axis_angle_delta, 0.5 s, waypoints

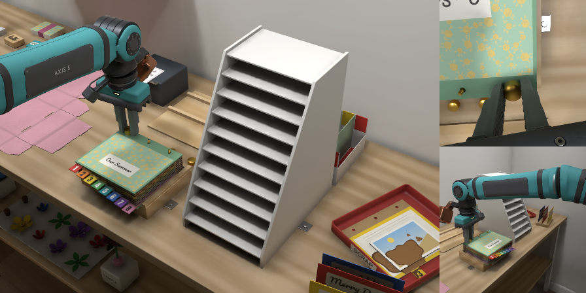R 844 -25 97, 0 0 -100, 1 100 0, 20. Base. Camera -3 -709 884, 69 37 -62, 46 -89 -2

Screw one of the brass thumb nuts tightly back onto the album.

position: 0.0 0.0 0.0; rotation: 0.00 0.00 -1.00 73.9; gripper: 0.0
base: 0.0 0.0 0.0
